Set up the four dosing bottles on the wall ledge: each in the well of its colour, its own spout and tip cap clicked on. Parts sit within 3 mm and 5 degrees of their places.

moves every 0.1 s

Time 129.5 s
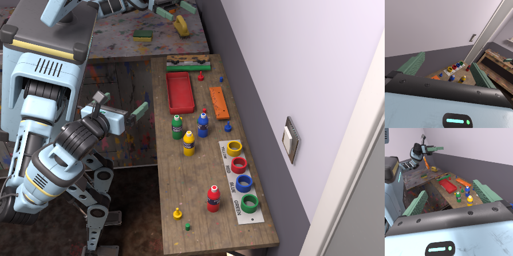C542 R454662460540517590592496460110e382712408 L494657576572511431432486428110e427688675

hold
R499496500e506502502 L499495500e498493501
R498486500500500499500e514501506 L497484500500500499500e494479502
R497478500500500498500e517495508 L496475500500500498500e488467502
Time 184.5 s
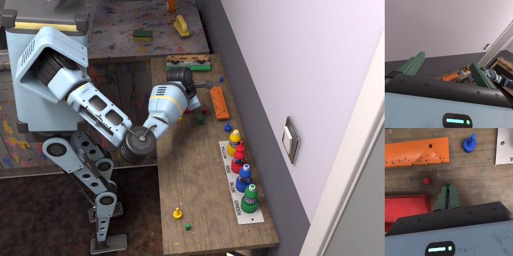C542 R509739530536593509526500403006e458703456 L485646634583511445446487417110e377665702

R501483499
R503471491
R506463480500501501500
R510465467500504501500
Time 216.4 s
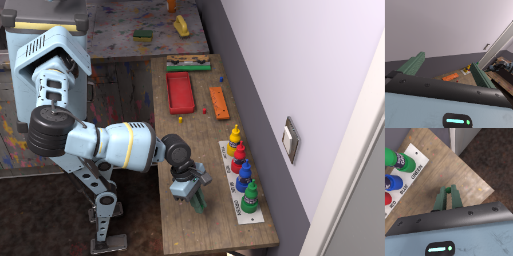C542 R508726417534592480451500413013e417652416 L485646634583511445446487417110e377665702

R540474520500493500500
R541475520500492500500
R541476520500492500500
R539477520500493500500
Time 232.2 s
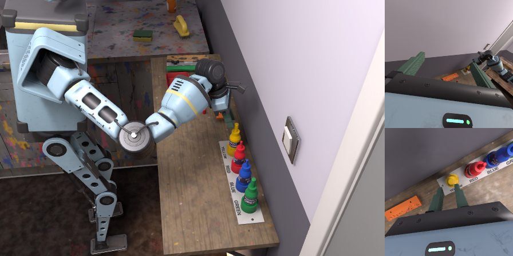C542 R532713494537593495485500401027e459690447 L485646634583511445446487417110e377665702

R472510544500489500500
R474513548500486499500
R475516548500484499500
R476517548500483500500
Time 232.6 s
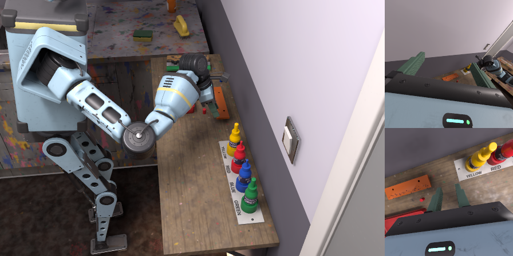C542 R520719514538592502505500400031e460695452 L485646634583511445446487417110e377665702

R477518548500484500500
R477520548500485500500
R479523546501486500500
R483524542501487500500
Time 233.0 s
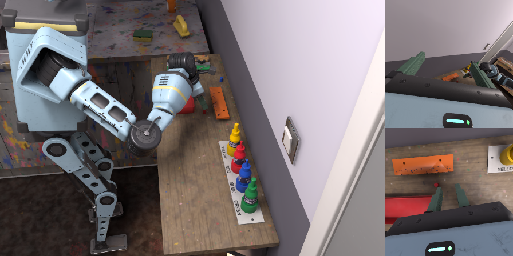C542 R511727535537592511528500404031e462702462 L485646634583511445446487417110e377665702

R492522528500492500500
R499517514
R501510505
hold
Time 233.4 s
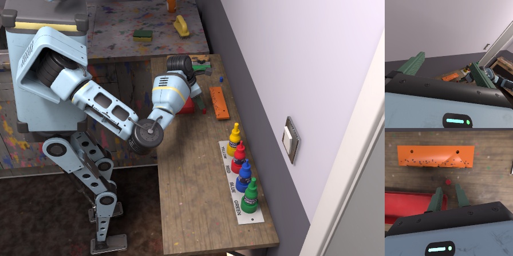C542 R509735543536592513535500406031e462705467 L485646634583511445446487417110e377665702

hold
hold
R502504501
R504509501
R507516503
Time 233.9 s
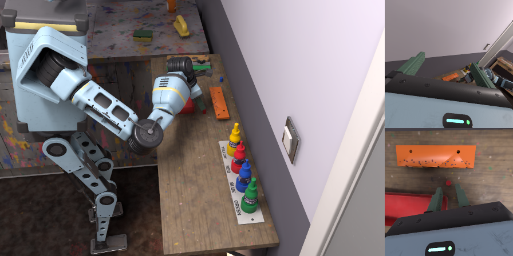C542 R509736543536592513535500406031e462706467 L485646634583511445446487417110e377665702

R509520503
R508517503
R505511502
R502506501
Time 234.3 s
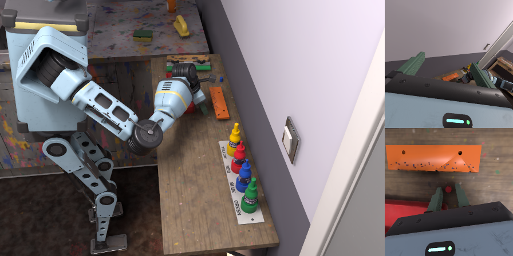C542 R513744545536592513535500406031e462708469 L485646634583511445446487417110e377665702

hold
hold
R500500500500500499469
hold
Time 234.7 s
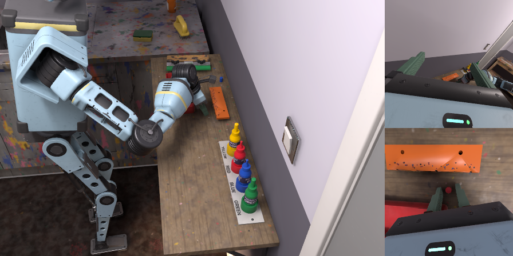C542 R513744545536592513535500406031e461708469 L485646634583511445446487417110e377665702

hold
hold
R500498500
R497492499
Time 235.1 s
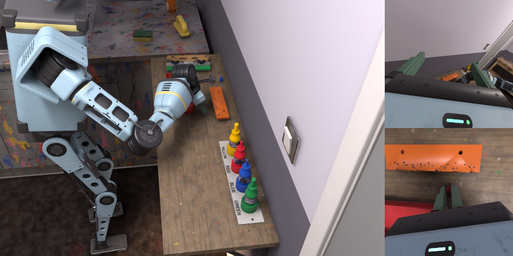C542 R513744545537592513535500406013e461708469 L485646634583511445446487417110e377665702

R495484495
R496474484500501500500
R500467472500503501500
R506468462500506501500
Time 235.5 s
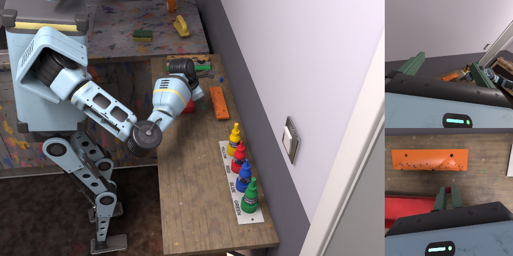C542 R512734538537592513533500405013e462704463 L485646634583511445446487417110e377665702

R511474456500509500500
R514479453500511500500
R516481451500512500500
R517483451500512500500
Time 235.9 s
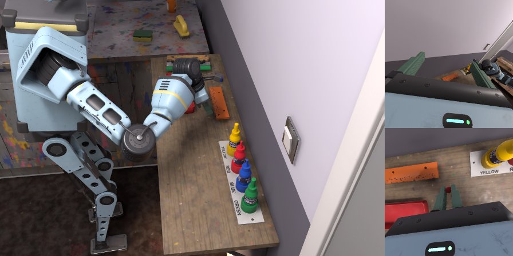C542 R517723518539592507518500402013e458697451 L485646634583511445446487417110e377665702

R518484451500511500500
R518484451500511500500
R517484450499511500500
R517484450499512500500
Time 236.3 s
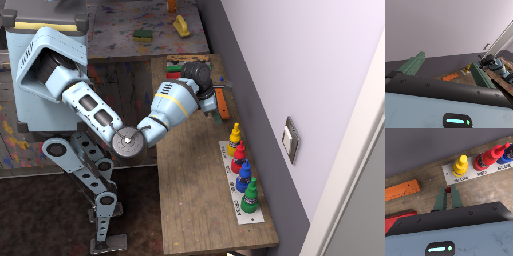C542 R524716496539592501501500400013e454690442 L485646634583511445446487417110e377665702

R518484451500512500500
R517484452500509500500
R516485456499507500500
R512489466
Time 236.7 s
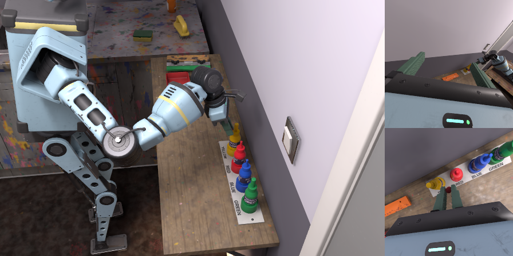C542 R532709475539592495487500401013e451684436 L485646634583511445446487417110e377665702

R508493479
R504497490
R501499497
hold
